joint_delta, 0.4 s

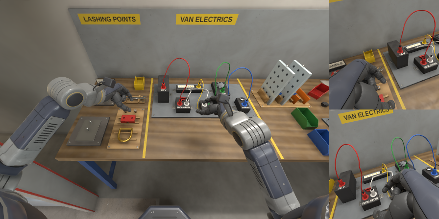R joints 69 29 -79 128 14 -69 78, 498 -154 191, 48 58 -66, 82 -57 10, 24, tips 15 20 125, 15 75 126, 6 43 74, -10 40 66, -22 39 59. L joints 59 61 -69 111 59 -70 49, 507 144 197, 5 -47 -88, -100 1 -6, 25, tips 15 -19 124, 15 -75 126, 6 -43 74, -10 -40 66, -22 -39 59. Torso joints 554. Base. Head 0 49. Camera 111 0 613, 66 0 -75, 0 -100 0

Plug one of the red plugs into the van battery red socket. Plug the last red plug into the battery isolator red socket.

done
